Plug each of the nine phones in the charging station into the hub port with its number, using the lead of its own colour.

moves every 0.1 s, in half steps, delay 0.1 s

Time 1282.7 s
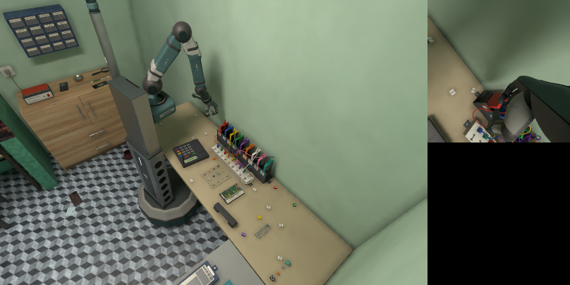C546 R500750556495594467577525559009t518530606i518564608m506544575e462607549

hold
hold
R484528500499500508500t499493500i499507500
R464556500497500514500
R452576501499500510500
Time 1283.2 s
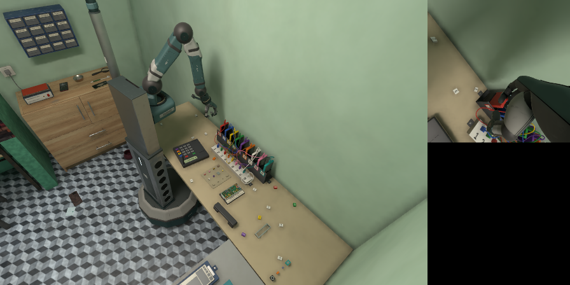C546 R497754555491594466576528559014t517527606i517567608m506544575e464609549

R444588500502500502500
R438592501502498496500
R436592501503498494500
R438594501503498494500
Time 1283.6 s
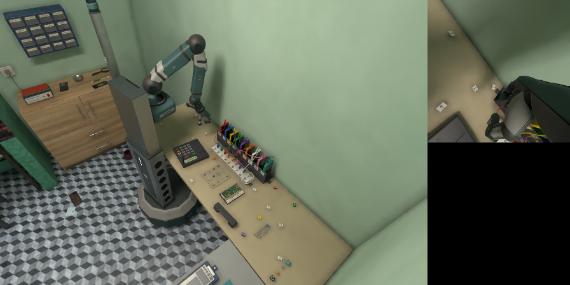C546 R485773555491594467575528560019t517523606i517571608m506544575e479625555

R438592501503498494500
R440588502503496494500
R446580502505496491500
R460562500509496475500
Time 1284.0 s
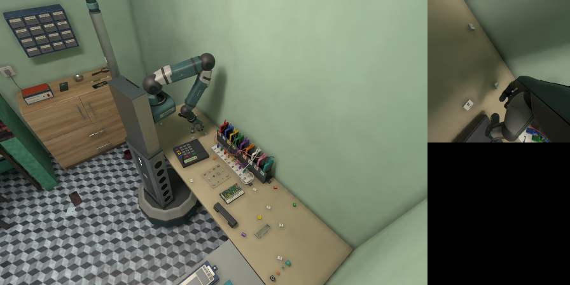C546 R472793556496595469575523562019t517523606i517571608m506544575e493653562

R472540499514498462500
R484520500513498468500
R492508501508498481500
R498504500503500492500
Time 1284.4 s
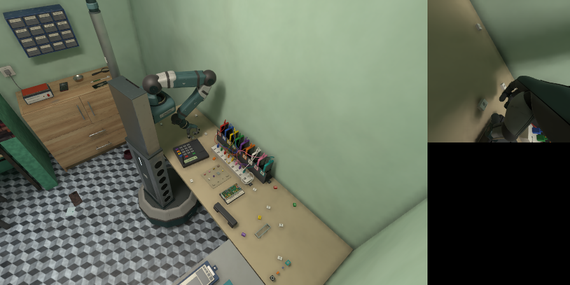C546 R467801556518596477577501564019t517523606i517571608m506544575e495683566

hold
hold
hold
hold
R493512507498490496500
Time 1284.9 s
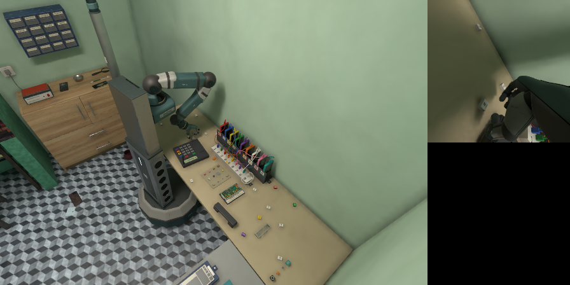C546 R467801556519596477577500564019t517523606i517571608m506544575e495684566

R485524514495484494500
R487528511496486496500
R495526507
R498522502500498500500
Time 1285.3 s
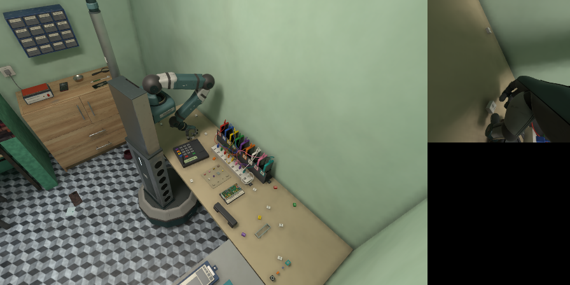C546 R465806558523594477571500571019t517523606i517571608m506544575e493690569

R498518500
R500510500
R500504500
R500500500
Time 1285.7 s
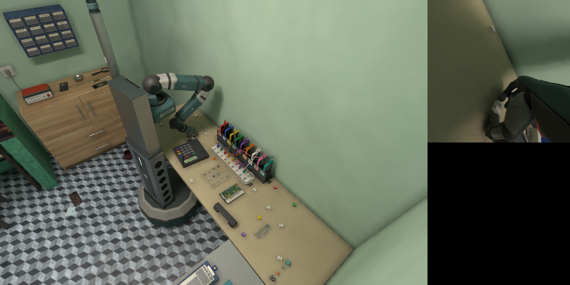C546 R465809558523594477571500571019t517523606i517571608m506544575e492694570

hold
Rt501505500i501495500
hold
Ri501495500
Ri500496500
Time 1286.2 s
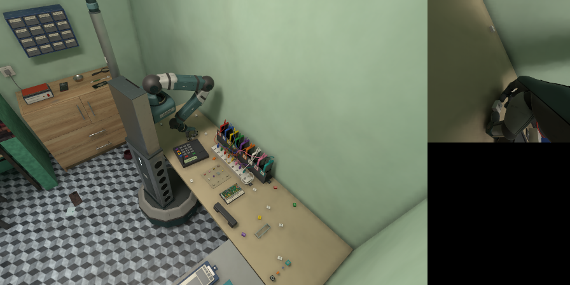C546 R465809558523595477571500571013t517527606i518566608m506544575e492694570

Rt500501500
Rt500502500
Rt500499500
Rt500501499i501497499m500500499
Rt500503499i501495498m500500497
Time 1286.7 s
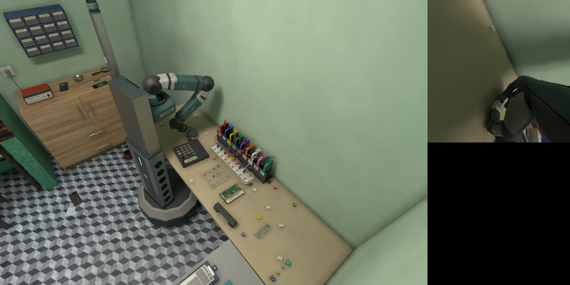C546 R465809558523595477571500571010t517529606i518564608m506544574e492694570

Rt500505498i501494497
Rm500500497
Ri501495499m500500497
Rm500500497
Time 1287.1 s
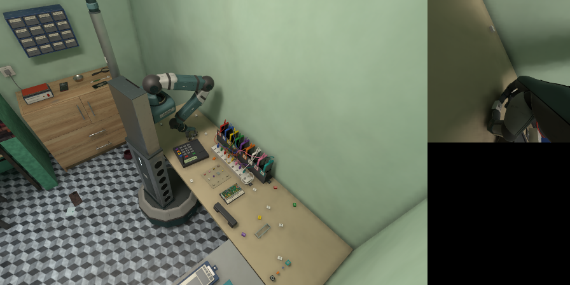C546 R465809558523595477571500571008t517530606i518562607m506544571e492694570

Rt500502499i500496499m500500497
R498500502500498498500t500501499m500500497
R493500511495484494500t500500499i500497499m500500497
R484500522491468489500m500500499
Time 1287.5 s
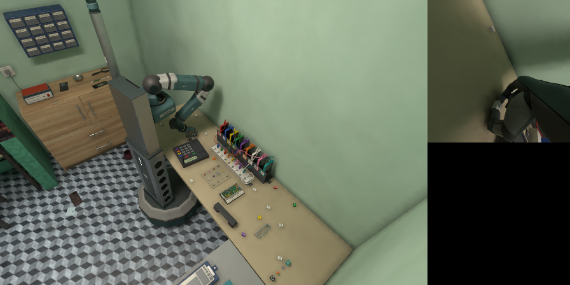C546 R465809558524594477570499571008t518531606i518563608m506544568e492694570

R481500526488462485500t500499500m500500501
R479500526490462483500i500498499m500500503
R480500524492464483500m500500503
R484500522492468485500m500500503
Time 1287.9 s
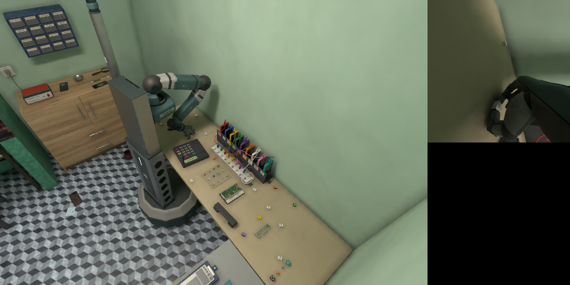C546 R462809563539589478549499587009t518529606i518562608m506544567e486698580

R491500513495482492500
Rm500500502
Rm500500501
hold
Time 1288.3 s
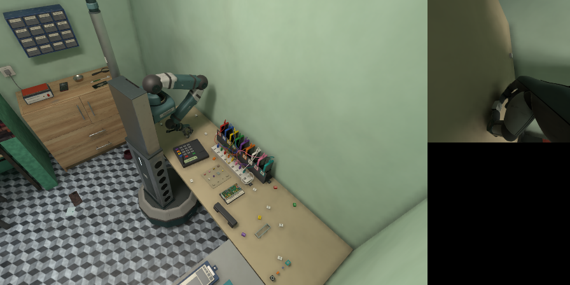C546 R460809566548586481536500593009t518529606i518562608m506544571e482701585

hold
Ri500499500
R500500500t500499500i500501500
Rt500496500i500503500
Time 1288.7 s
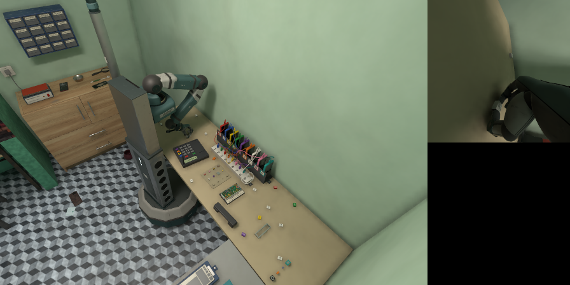C546 R460809566548586481536500593009t518529606i518562608m506544571e482701585

Rt499494502i499505500
Rt498489501i498512499m500500501
Rt499493500m500500502
Ri499506500m500500503
